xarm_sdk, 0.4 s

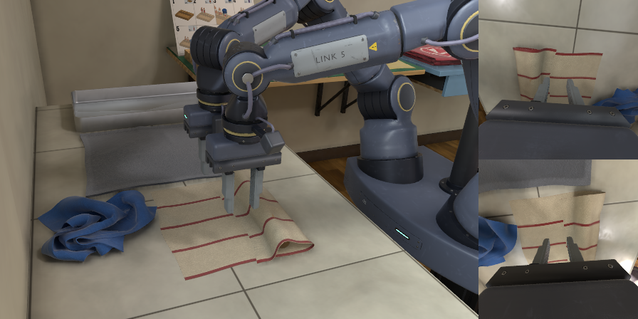R 558 -64 87, -1 0 -100, -100 2 1, 34. L 561 76 88, -1 0 -100, 100 -1 -1, 34. Base. Camera 811 660 480, -34 -83 -44, -93 37 3
right.set_servo_cartesian([558.3, -64.1, 87.3, 179.4, -0.2, -91.1])
right.set_gripper_position(262)
left.set_servo_cartesian([561.2, 75.6, 87.7, -179.6, -0.2, 89.2])
left.set_gripper_position(262)
base.move(0.0, 0.0, 0.0)

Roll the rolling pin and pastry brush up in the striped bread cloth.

right.set_servo_cartesian([615.9, -56.0, 70.9, 179.7, -0.1, -91.1])
left.set_servo_cartesian([619.5, 78.3, 72.3, -179.8, -0.2, 89.2])
base.move(-0.1, 0.0, 0.0)
